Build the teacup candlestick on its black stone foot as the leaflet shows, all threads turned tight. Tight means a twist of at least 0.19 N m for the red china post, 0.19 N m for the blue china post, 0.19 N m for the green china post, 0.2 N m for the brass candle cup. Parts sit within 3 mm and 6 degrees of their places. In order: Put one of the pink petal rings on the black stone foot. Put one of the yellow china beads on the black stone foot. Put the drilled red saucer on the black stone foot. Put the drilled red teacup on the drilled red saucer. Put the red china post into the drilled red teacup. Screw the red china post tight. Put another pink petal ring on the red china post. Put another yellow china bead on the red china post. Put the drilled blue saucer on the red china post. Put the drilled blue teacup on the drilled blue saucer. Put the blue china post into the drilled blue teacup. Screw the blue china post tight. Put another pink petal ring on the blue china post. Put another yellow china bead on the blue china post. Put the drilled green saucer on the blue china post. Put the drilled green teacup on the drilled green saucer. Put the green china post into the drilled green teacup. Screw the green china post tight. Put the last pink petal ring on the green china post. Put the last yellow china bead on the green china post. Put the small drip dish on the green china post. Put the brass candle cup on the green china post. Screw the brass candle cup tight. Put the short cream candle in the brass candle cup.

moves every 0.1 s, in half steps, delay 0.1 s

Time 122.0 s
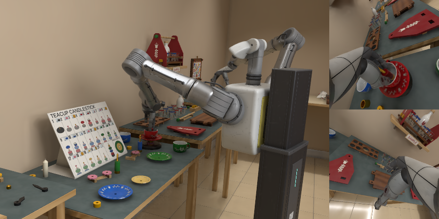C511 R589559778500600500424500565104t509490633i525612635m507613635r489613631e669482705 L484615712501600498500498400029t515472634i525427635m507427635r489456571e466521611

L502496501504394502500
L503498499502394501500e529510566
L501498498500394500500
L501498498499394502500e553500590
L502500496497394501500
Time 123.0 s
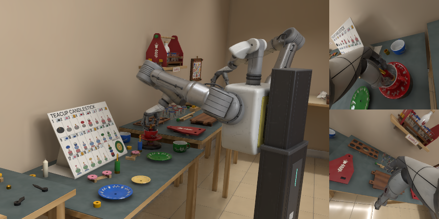C511 R589559778500600500424500565104t509490633i525612635m507613635r489613631e669482705 L483615713500600502594500533028t515472634i525427635m507428635r489456571e483531641

L505500496498466499500
L502500496498492499500
hold
hold
L503496499i500499500m500501500
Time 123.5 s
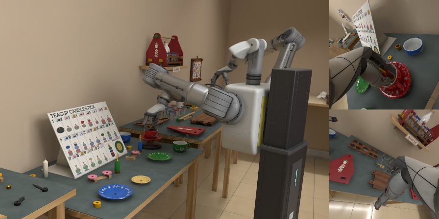C511 R589559778500600500424500565104t509490633i525612635m507613635r489613631e669482705 L483615712499600500578501563029t515472634i525427635m507427635r489456571e488535646

L504494497500502500500t500497500i500503500m500504500
L504494497500508500500t501494500i500506500m500508500
L502498496500522500500t501491500i500510500m500505500
L499500497500554500500t501492501i500504501m500505500e481480477
L499502497501584498500t500501500i500500499m500502499
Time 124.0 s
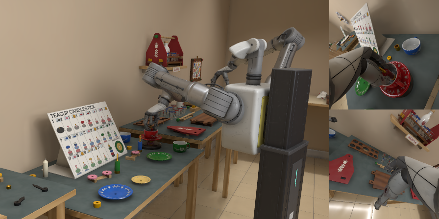C511 R589559778500600500424500565104t509490633i525612635m507613635r489613631e669482705 L484614712499600500582501557019t516468634i526431635m507432636r489456571e487534646

L499502497501600498500t501489496i499505497m500506497r500500498
L500502500503604499500t502477491i498512496m500511495r500500497e448482435
L500502500503604499500t503469487i498516495m499514494r500500497
L502502501501602498500t503470487i498514495r500500497
L503502499501590498500t502474490i498513496m500512495r500500497e456502432
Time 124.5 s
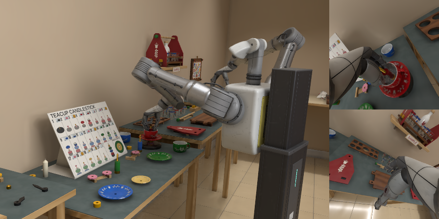C511 R589559778500600500424500565104t509490633i525612635m507613635r489613631e669482706 L484615712500600500597501474016t516466634i526433635m506435635r489456569e475527630

L503502499501576498500t503472488i497514495m501513494r500500497
L503502499501560498500t502472488r500500497
L504502500501544498500t502472488i498516494r500499497
L504502500501526498500t502473489r500499497
Lt502473489r500499497
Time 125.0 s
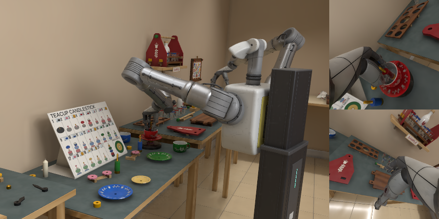C511 R589559778500600500424500565104t509490633i525612635m507613635r489613631e669482706 L483615712499600500563501422015t516464633i525431635m506435635r489456564e467528617

Lt502473489i497517494r500499498
Lt502473489r500499498
L504502500499502497500t502473489r500499499
L504502500499516497500t502473489r500499499e499498497
L504502500499530497500t502473489
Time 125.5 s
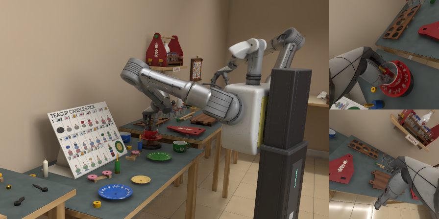C511 R589559778500600500424500565104t509490633i525612635m507613635r489613631e669482705 L483615712499600501558501418015t516464633i526431635m507435635r489454560e466528615

L504502500499534497500t501474489i497518494
L505502498499528497500t501474489m500512495
L505502498501518498500t501474489
Lt501474489i497519493m500511495
L501502498499500497500t501474489
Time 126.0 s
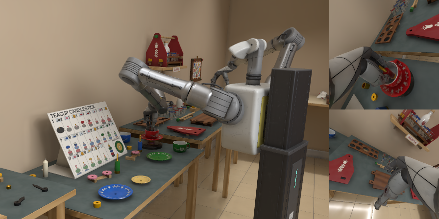C511 R590559778500600500424500565104t509490633i525612635m507613635r489613631e669482705 L484615713499600501538501407014t516464633i526430635m507436635r489454560e465528612

Lt501474489
Lt501474489
L501498498500500500500t501474489m499510495
Lt501474489
Lt501474489
L499498497t501474489m500509496
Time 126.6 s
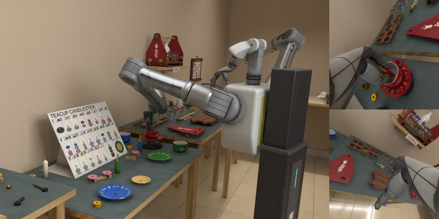C511 R589559778500600500424500565104t509490633i525612635m507613635r489613631e669482705 L484615713499600501538501408014t516464633i526430635m506437634r489454560e465528612

Lt501478491i497516494m500508496
L499500497t500490497i499507498m500503499
L500502496499500497500t500501500i501500500m500499500
Li500499500
Lt500501500m500499500
Lt500501500i499500500m500499500
Lt500502500i500499500m500497500
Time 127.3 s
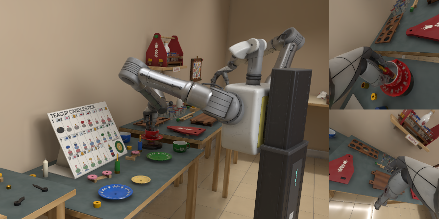C511 R589559778500600500424500565104t509490633i525612635m507613635r489613631e669482705 L484615712501600501538500408018t516466633i526428636m506436634r489454560e464528612

Lt499504500i500497500m500495500
Li500496500m500495500
Lt500502500i500498500
Lt500501501i500501500m500497501r500502504
Lt500501501m501497501r500501506
L504494502500490500500t500502501i500502500r500501507
